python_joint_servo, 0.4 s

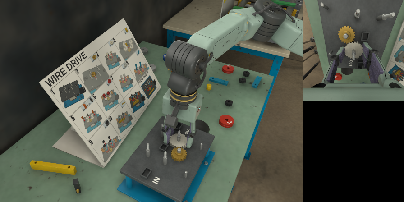R joints -2 108 -91 78 -72 92 -14, 659 399 925, 0 0 -100, 100 7 0, 47. Torso joints 613. Base. Camera 484 856 1467, 38 -66 -65, -87 -49 0
arm.servo_j([-0.043, 1.889, -1.594, 1.357, -1.255, 1.614, -0.237])
arm.gripper.move(0.047)
torso.move(0.613)
base.move(0.000, 0.000, 0.000)

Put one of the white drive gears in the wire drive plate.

arm.servo_j([-0.042, 1.889, -1.595, 1.359, -1.256, 1.613, -0.237])
arm.gripper.move(0.062)
